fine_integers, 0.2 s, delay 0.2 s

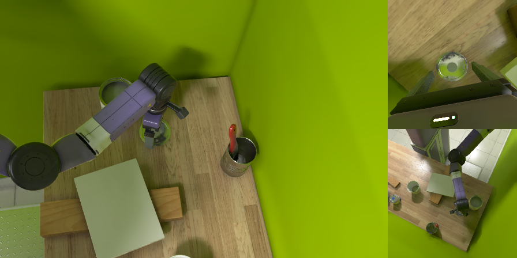R 346 -613 34, 0 0 -100, -92 38 0, 110. Camera -161 -523 1115, 41 -17 -90, -16 -98 12
34581,-61291,3364,17432,-26129,60,11000

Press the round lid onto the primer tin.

34664,-61378,2223,17430,-26128,72,11000
